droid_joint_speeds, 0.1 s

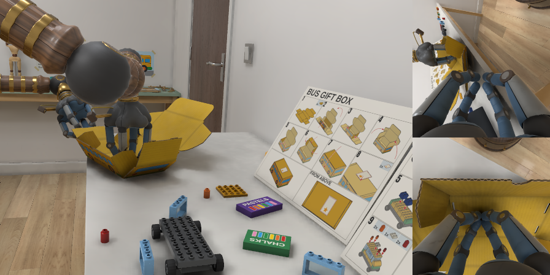R joints 38 59 -95 104 58 -92 14, 611 -77 21, 2 0 -100, 61 79 1, 6, tips 0 -13 179, 13 1 179, 0 13 179, -13 0 179. L joints 86 44 -95 93 102 -75 -38, 581 263 32, 10 -86 -51, -74 27 -61, 15, tips 0 18 179, 17 0 178, 0 -17 179, -17 0 179. Torso joints 323. Base. Camera 191 -1131 371, 53 82 -23, 84 -53 6

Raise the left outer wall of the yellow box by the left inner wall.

[0.00, 0.00, 0.00, 0.00, 0.00, 0.00, 0.00, 0.96, 0.000, 0.000, 0.000, 0.000, 0.000, 0.000, 0.000, 0.000, 0.000, 0.000, 0.000, 0.000, 0.08, -0.07, 0.06, 0.11, 0.16, -0.07, 0.02, 0.92, 0.000, 0.000, 0.000, 0.000, 0.000, 0.000, 0.000, 0.000, 0.000, 0.000, 0.000, 0.000, 0.000, 0.000, 0.000, 0.00]
